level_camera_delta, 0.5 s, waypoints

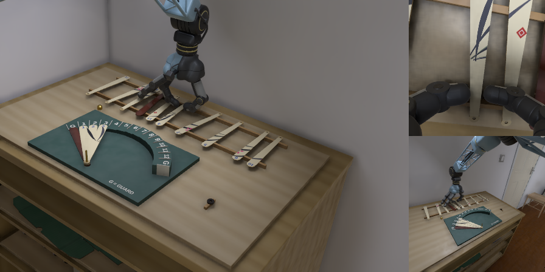R -20 667 1245, -4 100 1, -88 -4 48, 15, tips 0 -20 157, 30 124 157, 0 18 160, -30 124 157. Camera 1472, 4 52 85, 100 -7 0

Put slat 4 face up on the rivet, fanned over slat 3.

R500502499502501503492t500503501i500499501m500493498r500498501
